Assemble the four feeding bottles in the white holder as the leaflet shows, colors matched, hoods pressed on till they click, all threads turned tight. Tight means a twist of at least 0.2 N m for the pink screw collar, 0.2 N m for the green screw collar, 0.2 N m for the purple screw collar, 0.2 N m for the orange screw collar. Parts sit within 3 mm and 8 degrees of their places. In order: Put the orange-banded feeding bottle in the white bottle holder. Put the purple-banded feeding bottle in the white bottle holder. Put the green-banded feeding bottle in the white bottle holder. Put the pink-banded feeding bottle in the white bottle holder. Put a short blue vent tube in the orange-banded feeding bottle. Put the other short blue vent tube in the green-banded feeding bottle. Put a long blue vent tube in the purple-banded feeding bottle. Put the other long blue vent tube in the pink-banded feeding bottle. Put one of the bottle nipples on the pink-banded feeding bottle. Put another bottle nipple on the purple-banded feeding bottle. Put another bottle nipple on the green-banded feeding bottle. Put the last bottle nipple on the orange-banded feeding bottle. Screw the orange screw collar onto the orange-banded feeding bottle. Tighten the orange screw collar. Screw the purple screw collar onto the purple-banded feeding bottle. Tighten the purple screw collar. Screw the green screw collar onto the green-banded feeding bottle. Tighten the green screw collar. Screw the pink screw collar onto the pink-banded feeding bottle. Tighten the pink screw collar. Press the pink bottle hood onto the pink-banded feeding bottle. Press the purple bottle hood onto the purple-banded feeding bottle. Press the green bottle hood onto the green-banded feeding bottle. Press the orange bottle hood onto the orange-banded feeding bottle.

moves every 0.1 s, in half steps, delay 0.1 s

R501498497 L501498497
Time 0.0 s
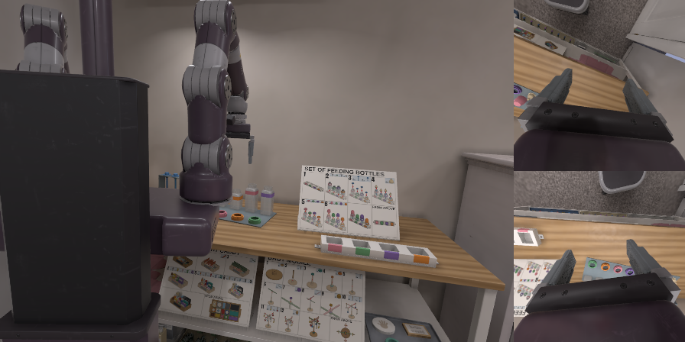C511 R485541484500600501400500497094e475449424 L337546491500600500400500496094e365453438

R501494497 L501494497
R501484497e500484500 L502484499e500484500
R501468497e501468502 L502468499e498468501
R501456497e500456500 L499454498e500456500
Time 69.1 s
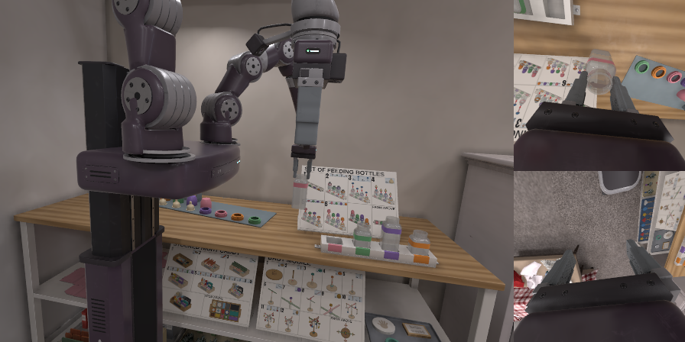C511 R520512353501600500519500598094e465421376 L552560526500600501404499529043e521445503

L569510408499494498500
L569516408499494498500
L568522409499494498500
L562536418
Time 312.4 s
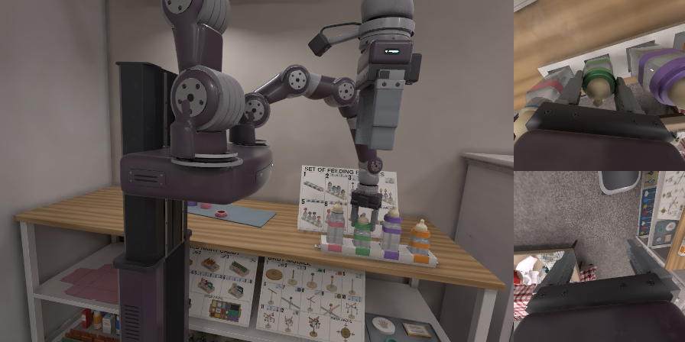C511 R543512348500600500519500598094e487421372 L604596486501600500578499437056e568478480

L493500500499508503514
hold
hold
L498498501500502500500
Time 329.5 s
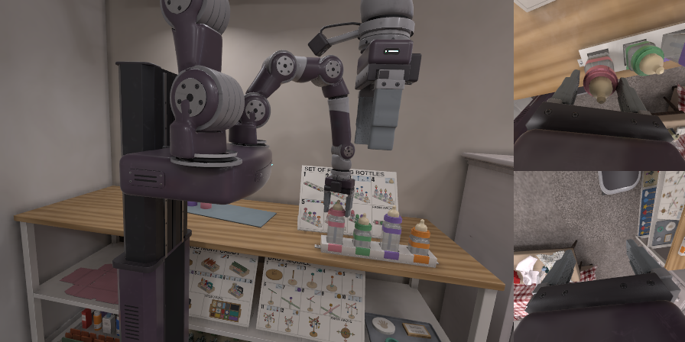C511 R543512348501600500519500598094e488421372 L580585491501600500581499442068e556462485

L497498499500418500500
L497498499500398500500
L497498499500394500500
L497498499498394501500
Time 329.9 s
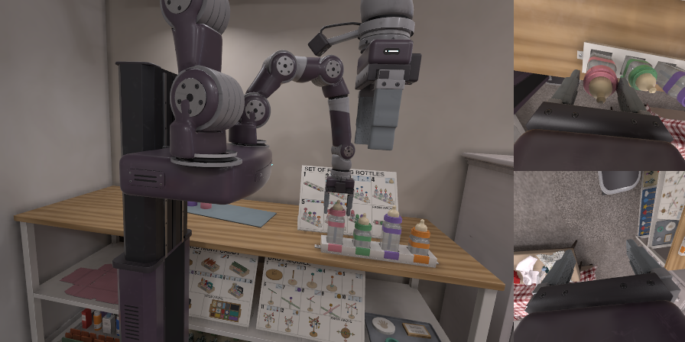C511 R543512348501600500519500598094e488421372 L580585490501600500598499478068e556462484

L497498499498394501500
L498498501500394500500
L497498499500394500500
L497498499500394500500
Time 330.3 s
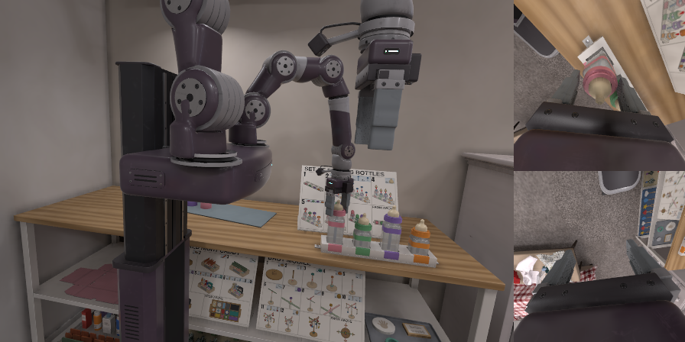C511 R543512348501600500519500598094e488421372 L580585491500600500579500561068e557462484

L499498498500394500500
L499498498499396498500
L497498499497396499500
L498498501498394501500
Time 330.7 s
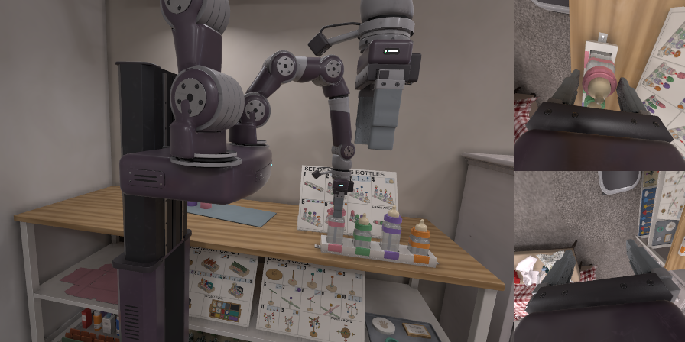C511 R543512348501600500519500598094e488421372 L580585490501600500515500599068e557462484

L498498501500394500500
L497498499500394500500
L497498499500394500500
L499498498498394501500
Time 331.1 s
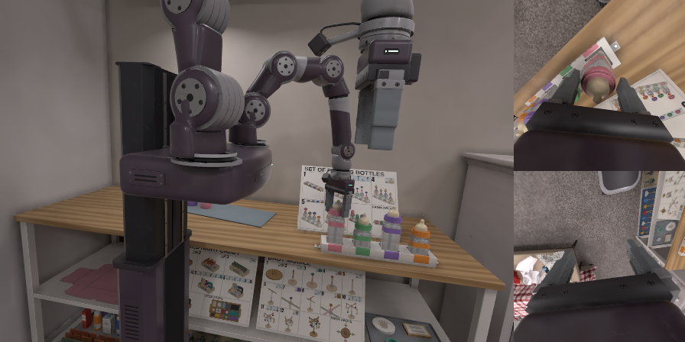C511 R543512348501600500519500598094e488421372 L580585490501600500441500581068e557462484

L499500498497394499500
L497500499499394498500
L497498499500396500500
L497498499500396500500
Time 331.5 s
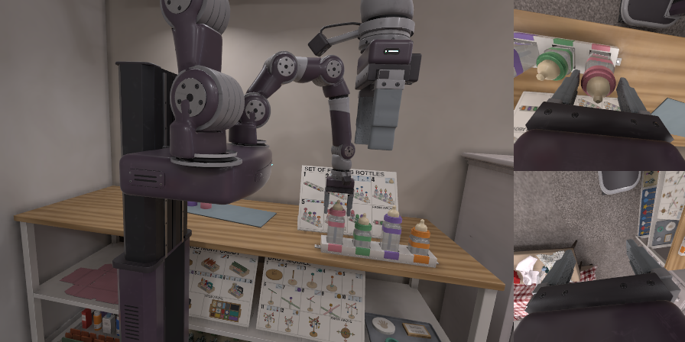C511 R543512348501600500519500598094e488421372 L580585490501600499401501516068e557462485

L497498499500394500500
L498498501500394500500
L498498501500396500500
L498498501500404500500
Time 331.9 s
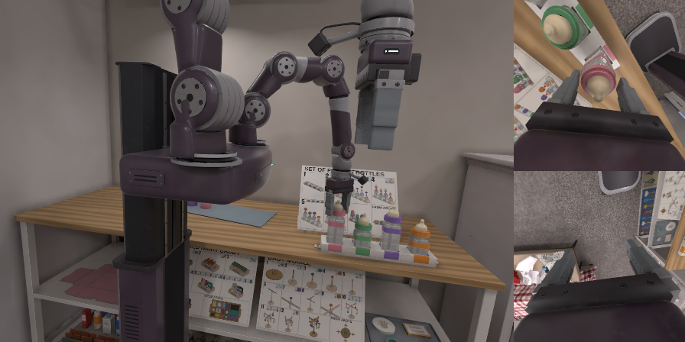C511 R543512348501600500519500598094e488421372 L580585490500600500418500443068e557462485

L497498499499418498500
L499498498499452498500
L499498498500482500500
hold
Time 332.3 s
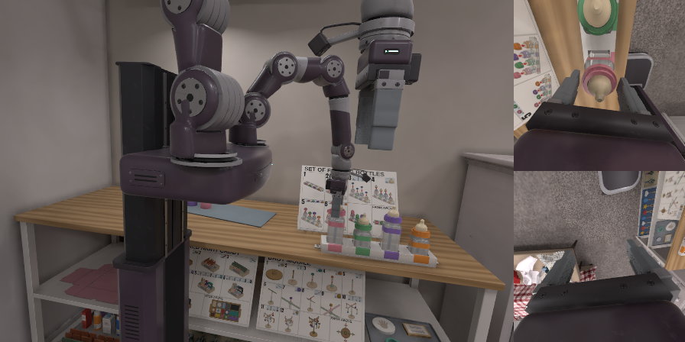C511 R543512348501600500519500598094e488421372 L580585490501600499462500408068e557462485

hold
L497498499500502500460
L497498499500502500460
L498498501500500500460
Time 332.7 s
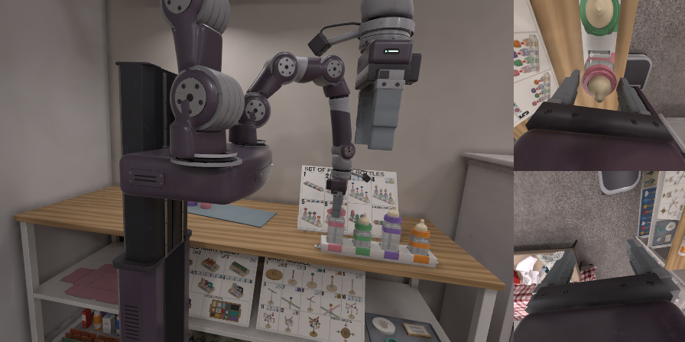C511 R543512348501600500519500598094e488421372 L580585490500600500463500407063e557462485

L498498501500500500490
L497498499500508500490
L497498499500546500490
L497498499502586499500
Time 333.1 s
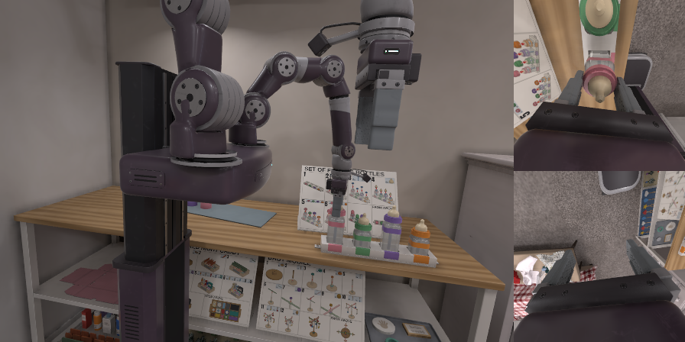C511 R543512348501600500519500598094e488421372 L580585490500600499461500408056e557462485

L497498499502608499500
L497498499500612500500
L497498499500612500500
L497498499500612500500
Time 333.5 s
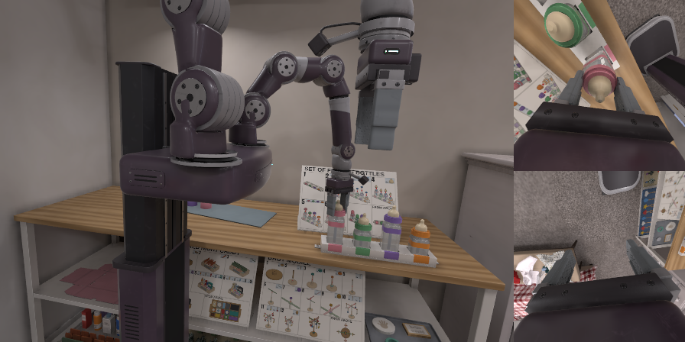C511 R543512348501600500519500598094e488421372 L580585490500600500410500456056e557462485

L497500499500612500500
L497500499500610500500
L497500499500610500500
L497500499500612500500
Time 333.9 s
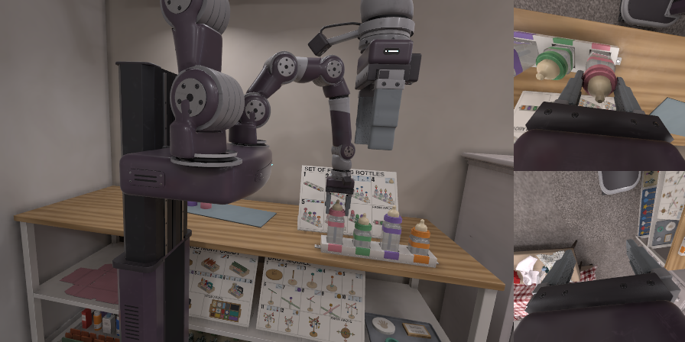C511 R543512348501600500519500598094e488421372 L580585491501600500406501535056e557462485

L496500498500612500500
L496500498500612500500
L496500498500612500500
L497500499500612500500
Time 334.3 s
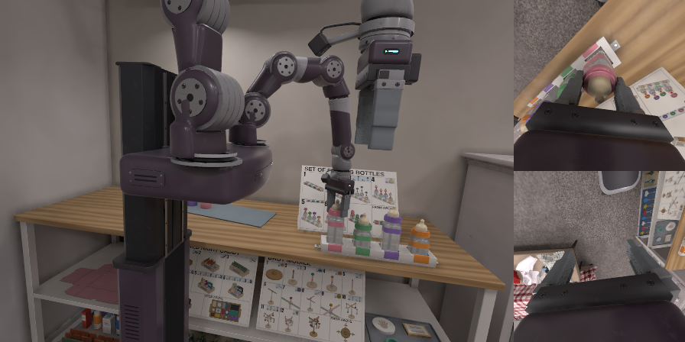C511 R543512348501600500519500598094e488421372 L580585491501600500461500592056e557462485

L497500499500612500500
L497500499500612500500
L496500498500612500500
L496500498501612502500
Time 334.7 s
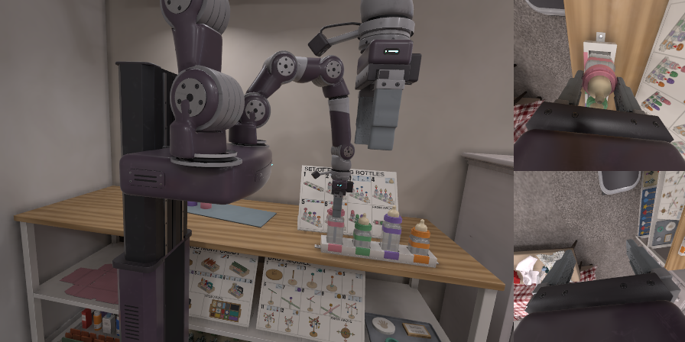C511 R543512348501600500519500598094e488421372 L580585491501600500531500595056e557462485

L496500498501612502500
L497500499499610503500
L497500499498612501500
L494500499500610500500
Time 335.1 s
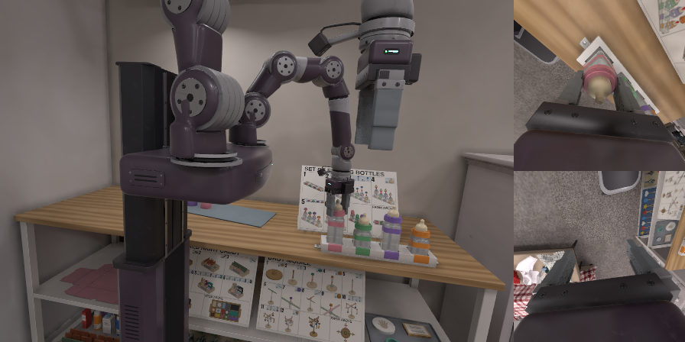C511 R543512348501600500519500598094e488421372 L580585490501600500595499533056e557462484

L494500499500600500500
L496500500501586502500
L497500499501566502500
L497498499500548500500
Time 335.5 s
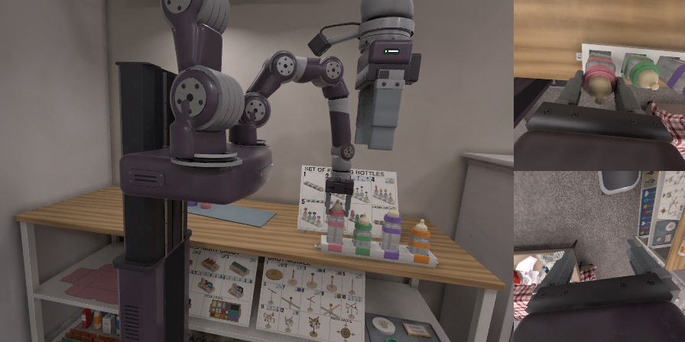C511 R543512348501600500519500598094e487421372 L580586490501600499593499464057e557463485

L498498501500528500500
L498498501500516500500
hold
hold
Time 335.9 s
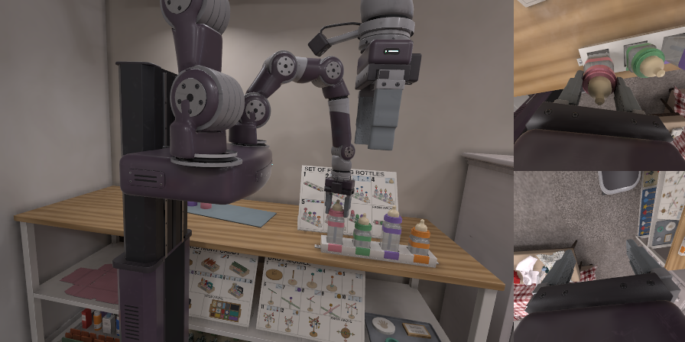C511 R543512348501600500519500598094e487421372 L580586490500600499583499444056e557463485

hold
L497498499502506499516
hold
L498498501500504500500
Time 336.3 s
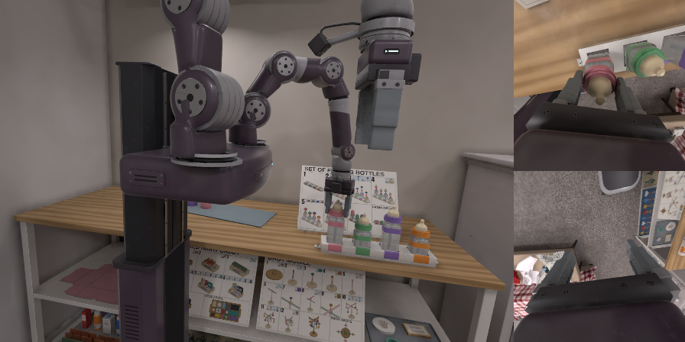C511 R543512348501600500519500598094e487421372 L580586490501600500582499443072e557463485

hold
L498482501500500500500
L497452499500498500500
L489424509500486500500
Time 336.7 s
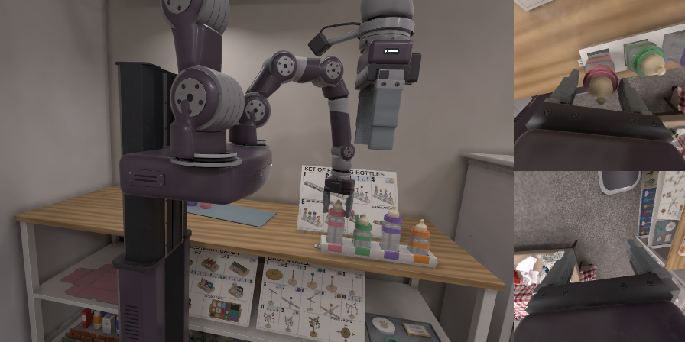C511 R543512348500600500519500598094e488421372 L580585491500600500582499442072e556462484

L476412522500468500500
L459418540500444500500
L445432554500422500500
L433450566499410503500
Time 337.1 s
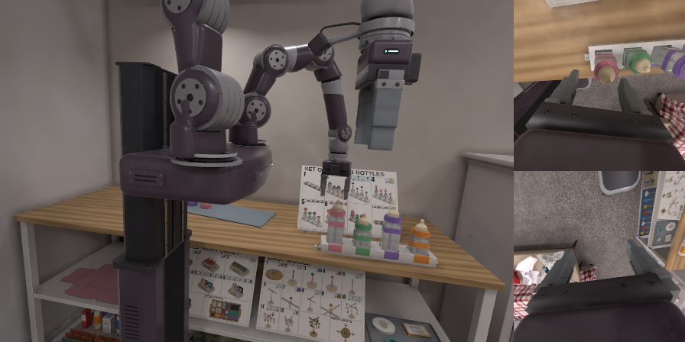C511 R543512348500600500519500598094e488421372 L576568495501600500592499462072e546448485

L429466574499408503500
L425482579499410503500
L420492580499416503500
L420498580501420502500
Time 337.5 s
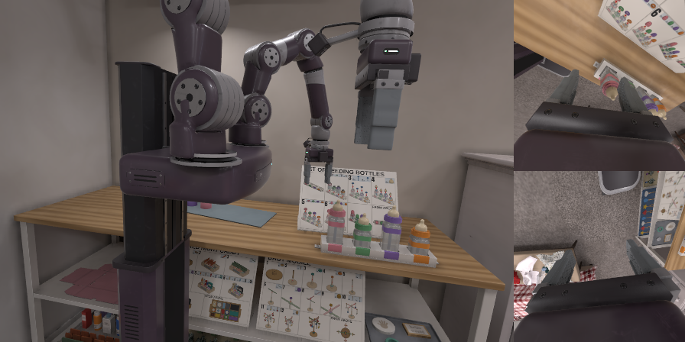C511 R543512348501600500519500598094e488421372 L562560510502600499597499525072e534441493

L420504580501424502500
L421512581501428502500
L423516580502430503500
L422520579502430503500
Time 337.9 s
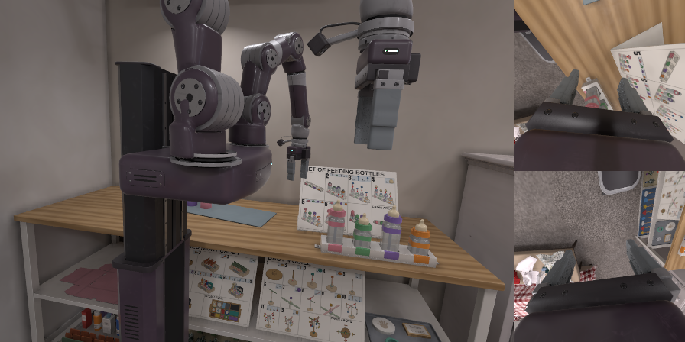C511 R543512348501600500519500598094e488421372 L547561524502600499574499568072e525441503

L423522580501430502500
L424526577501432502500
L424530577501432502500
L425532576502432503500
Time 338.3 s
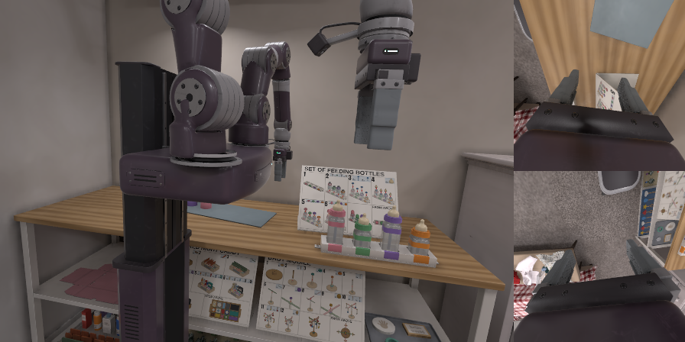C511 R543512348501600500519500598094e488421371 L530566543502600499526500596072e516446515

L425536576502430503500
L427538575501428502500
L428542572501428502500
L429546571501426502500
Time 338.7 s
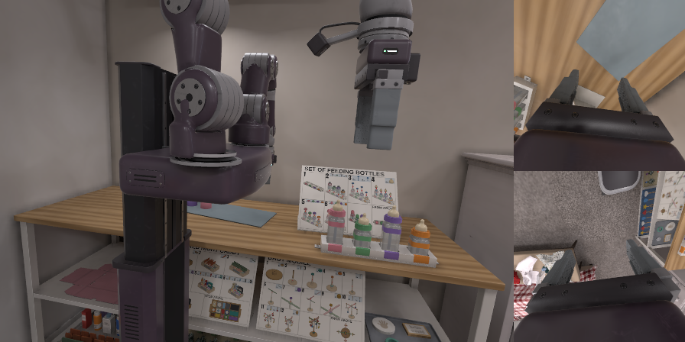C511 R543512348501600500519500598094e488421372 L514574559501600499477501597072e507455526

L431550570501422502500
L433552569504418502500
L437558564502416503500
L445560554501424502500
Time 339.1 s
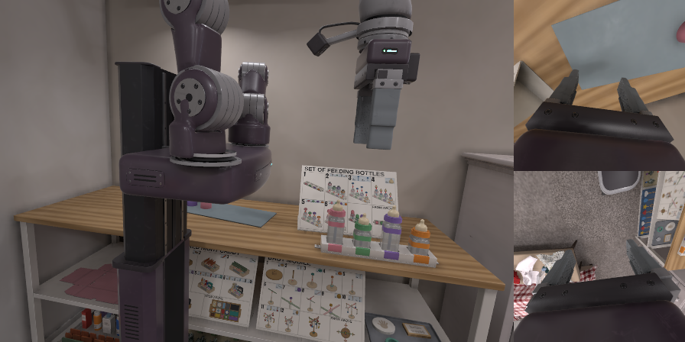C511 R543512349501600500519500598094e488421371 L500584574501600499429501570072e498468536

L455562545503438501500
L468556532503458501500
L482548516503476501500
L493534507
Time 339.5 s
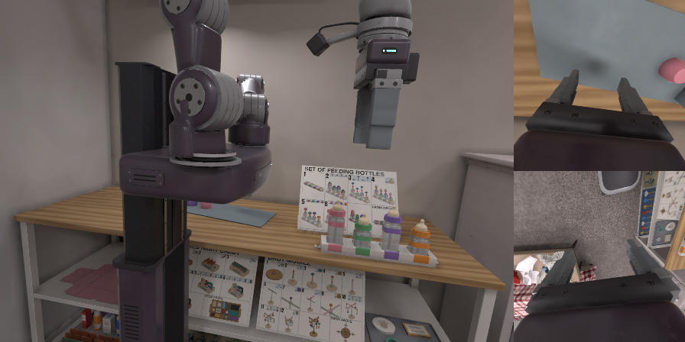C511 R543512349501600500519500598094e488421371 L490596584501600499405501532072e492484542

L498516501503496501500
hold
hold
hold
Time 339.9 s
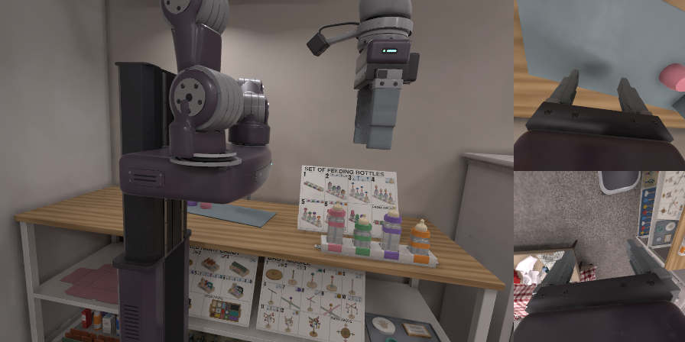C511 R543512348501600500519500598094e488421371 L489601585500600500404500528072e491488543

hold
hold
L502498496
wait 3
B496500500
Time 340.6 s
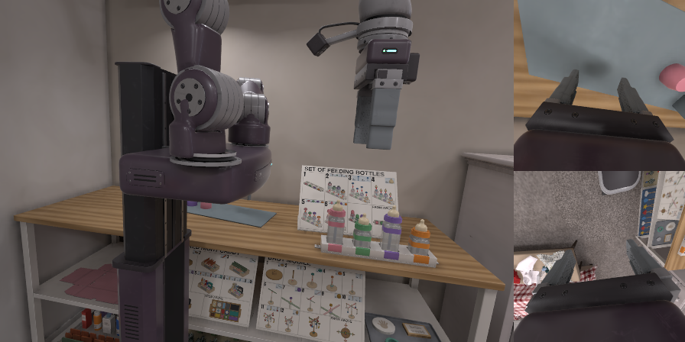C511 R543512348501600500519500598094e488421371 L489601585500600500404500528072e491488543

B487500500
B473501500
B460501501
B449501501
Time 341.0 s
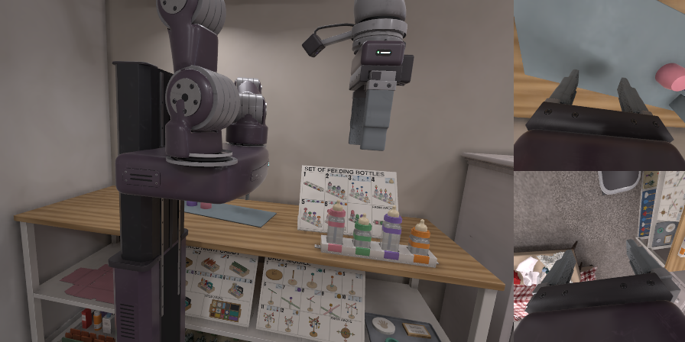C511 R540512349500600500519500598094e482421373 L485601585500600500404499528072e486488544

B443501501
B441501501
B444501501
B451500501
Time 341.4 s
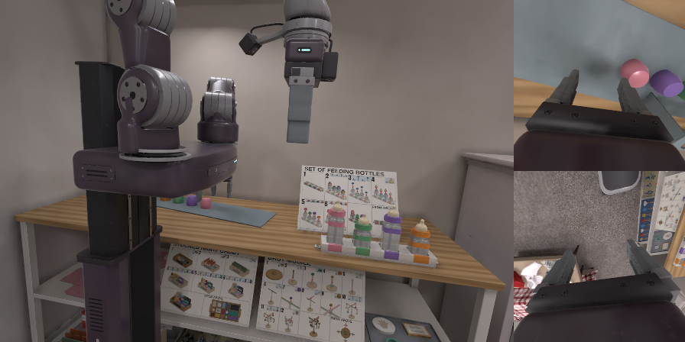C511 R515511355501600500519500598094e460421377 L460601591500600500404500527072e463488548

B462500500
B475500500
B488501500
hold
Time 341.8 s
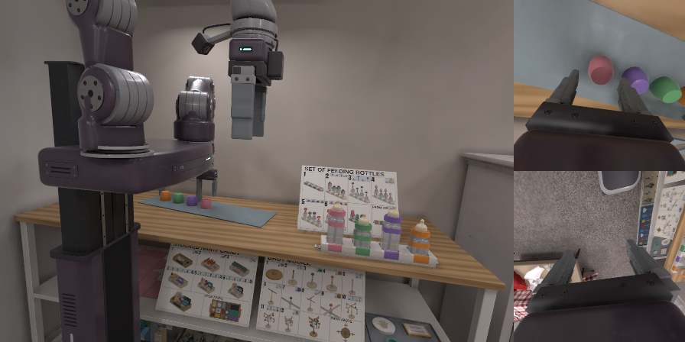C511 R499511358501600500519500598094e444421380 L445601594501600500404501527072e447488552

hold
hold
hold
hold
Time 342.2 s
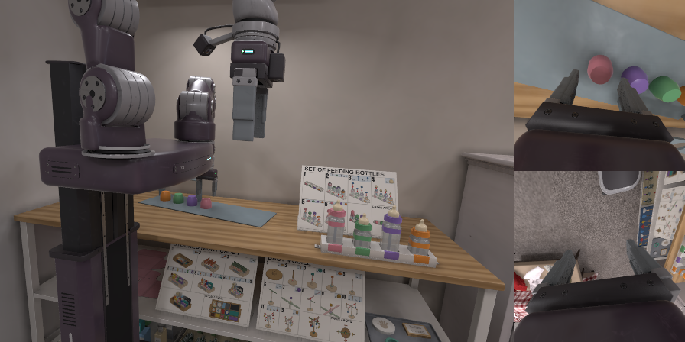C511 R499512358500600500519500598094e443421381 L444601594500600500404500527072e446488552

hold
hold
hold
hold
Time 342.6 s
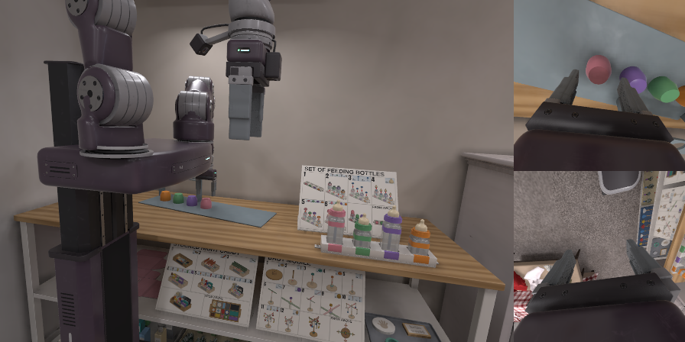C511 R498512358501600500519500598094e443421381 L443601594500600500404500527072e446488552

hold
hold
L502516499
L503534501
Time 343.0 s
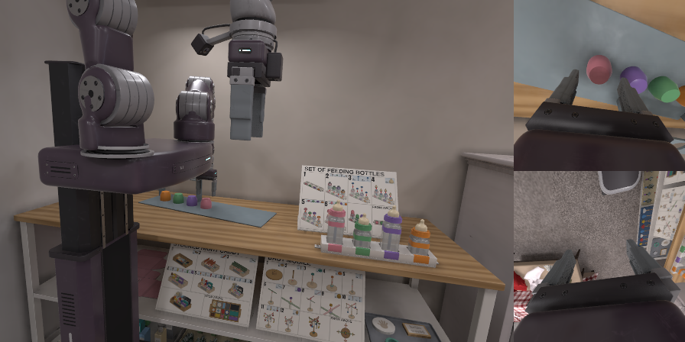C511 R499512358501600500519500598094e443421381 L444601594500600500404500527072e446488552

L504542502
L504540502
L502534499
L501528497
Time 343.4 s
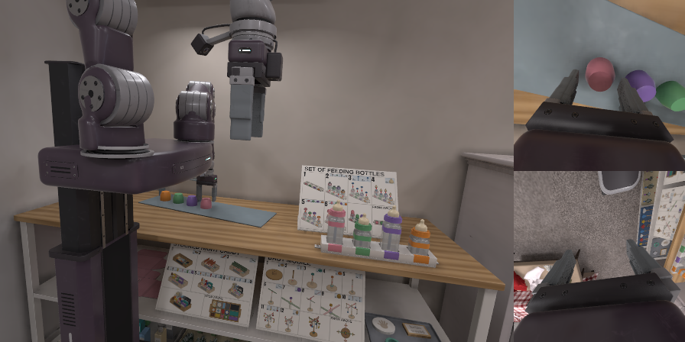C511 R499512358501600500519500598094e443421381 L444609595500600500404500527072e447496553

L499520498
L499514498
L499508498
hold
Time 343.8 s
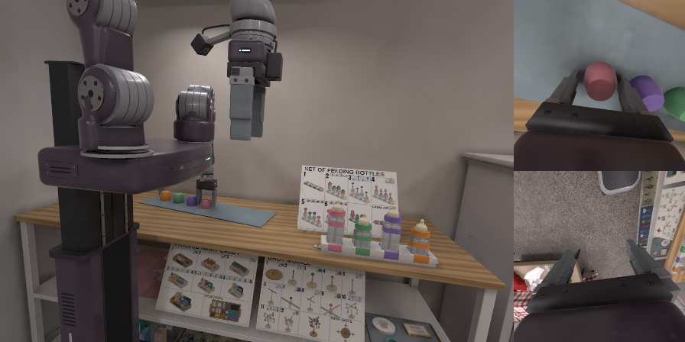C511 R499512358501600500519500598094e443421381 L444615594500600500404500527072e447501553

L502498499
hold
L501496497500502500460
L501498497500502500460
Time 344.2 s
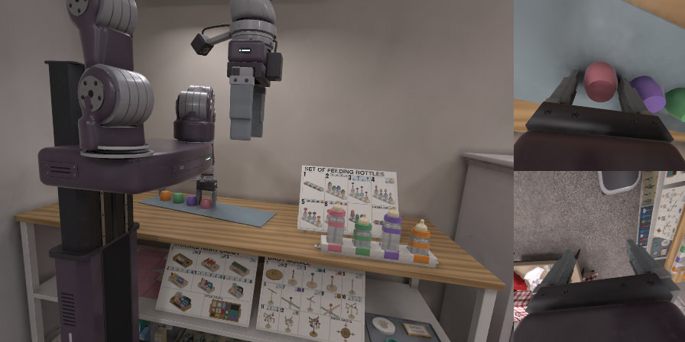C511 R499512358501600500519500598094e443421381 L444615595500600500404500527071e447502553

L501498497500500500460
L500498500500500500490
L502494499500500500490
L506472494500500500490
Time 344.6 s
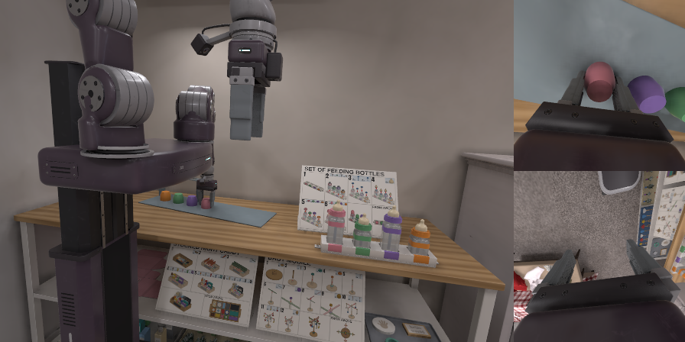C511 R499512358501600500519500598094e443421381 L444615595500600500404500528051e447502553

L515446486500500500490
L534430471
L552426455
L566430444
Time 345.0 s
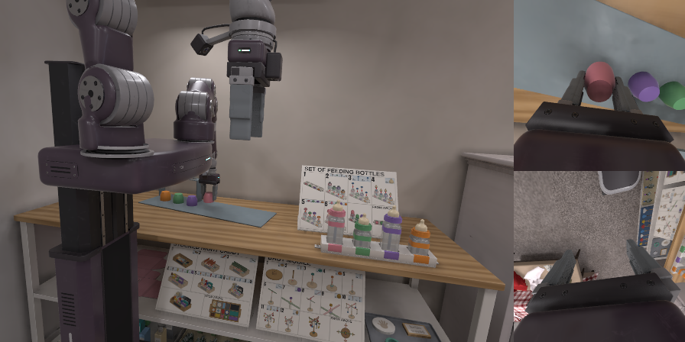C511 R498512358501600500519500598094e443421381 L448606592500600501404500528050e449491552

L573438439
L576446437
L578448436
L580452435
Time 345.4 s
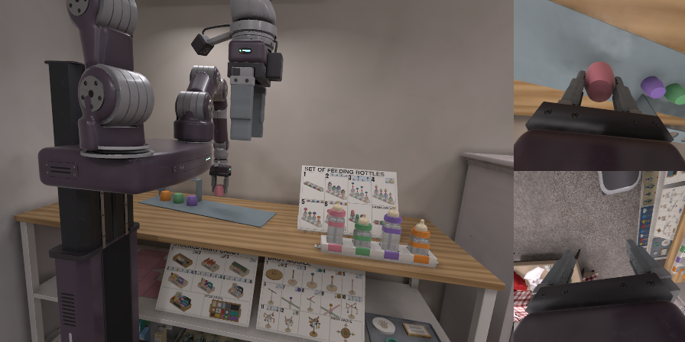C511 R499512358501600500519500598094e443421381 L463593581500600501404500528050e459474547

L580454435
L580456432
L580458432
L580460432
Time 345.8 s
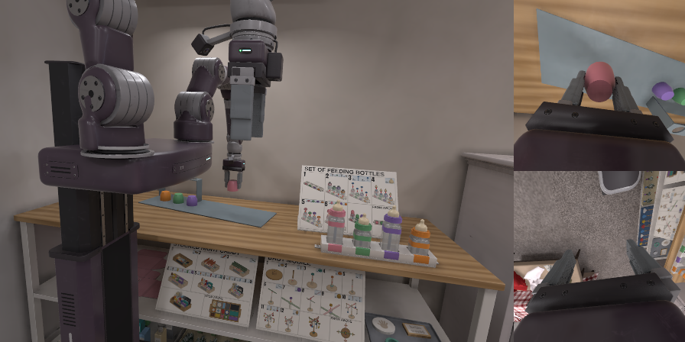C511 R499512358501600500519500598094e443421381 L482582566500600501404499528050e470463538

L583462433499500498500
L583464433
L582466431
L582468431
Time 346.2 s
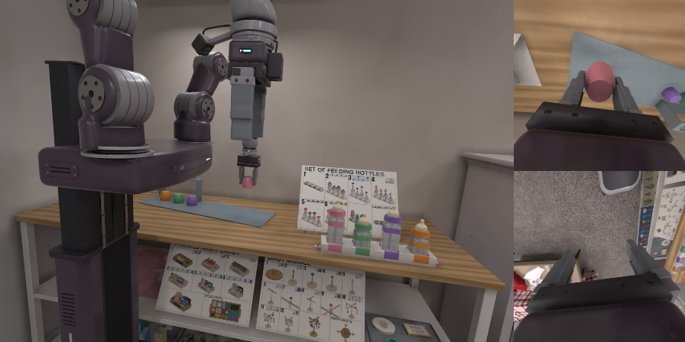C511 R499512358501600500519500598094e443421381 L497576555500600501404499528050e481455528

L582468431
L585468432
L585470432
L584474430
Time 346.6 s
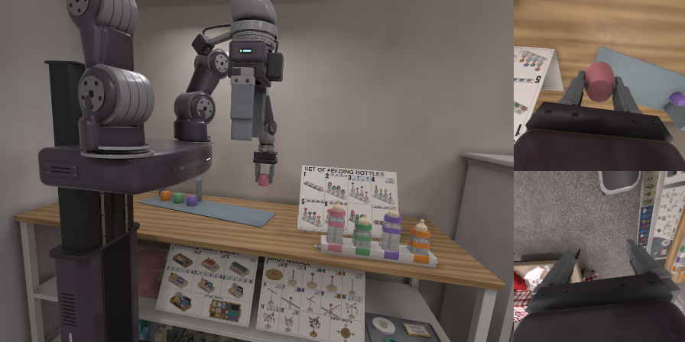C511 R499512358501600500519500598094e443421381 L514569541500600501404499528050e491451517

L584474430
L585476432
L584478430
L585480429
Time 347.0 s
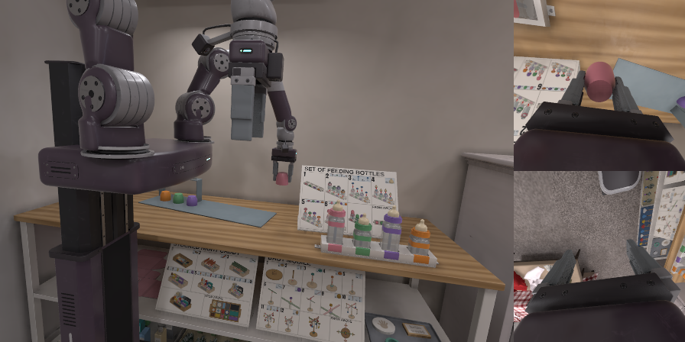C511 R499512358501600500519500598094e443421381 L535564525500600501404499528050e499449506

L586482431
L586486431
L586490431
L585496429
